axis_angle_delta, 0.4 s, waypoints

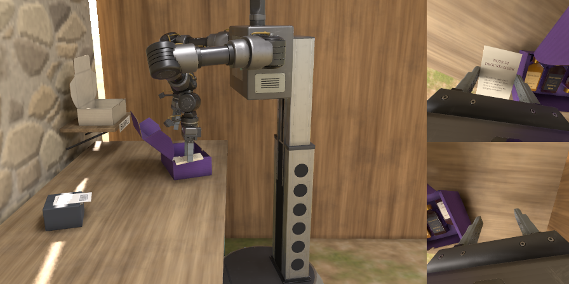R 386 -270 132, 21 2 -98, 11 -99 0, 70. L 361 168 115, 6 7 -100, 4 -100 -7, 74. Base. Camera 484 1692 617, -14 -95 -28, -99 15 -2

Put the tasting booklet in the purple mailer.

right position: 0.0 0.0 0.0
left position: -2.2 -9.8 0.6; rotation: -0.16 -0.55 0.82 5.6; gripper: 7.2
base: 0.0 0.0 0.0
